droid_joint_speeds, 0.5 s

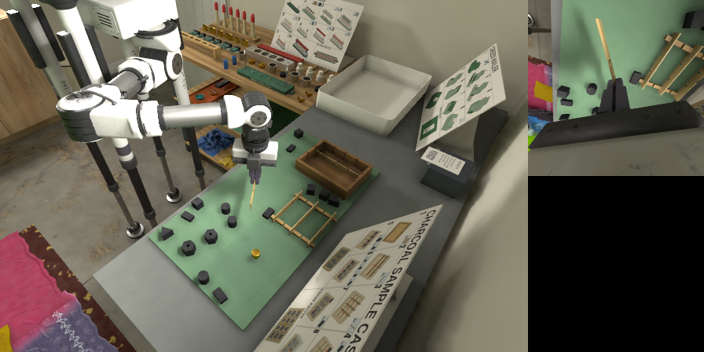R joints 72 97 -88 118 -84 89 -72, 659 -96 910, 1 -2 -100, 88 48 -1, 2. Torso joints 611. Base. Camera 995 -563 1526, -38 58 -72, 82 56 2

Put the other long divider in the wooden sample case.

[-0.56, 0.00, -0.03, -0.27, -0.04, 0.00, -0.41, 1.00, 0.000, 0.000, 0.000, 0.000]
